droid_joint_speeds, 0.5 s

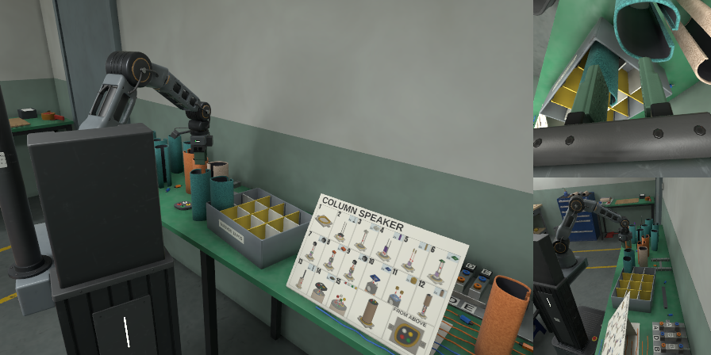R joints 60 27 98 0 55 -118, 298 -408 265, 0 0 -100, 85 -53 0, 34. Torso joints 572. Base. Camera -964 79 707, 79 -49 -36, -52 -85 2

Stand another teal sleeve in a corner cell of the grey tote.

[-0.06, 0.22, 0.16, 0.02, -0.39, -0.01, 1.00, 0.000, 0.000, 0.000, 0.000]
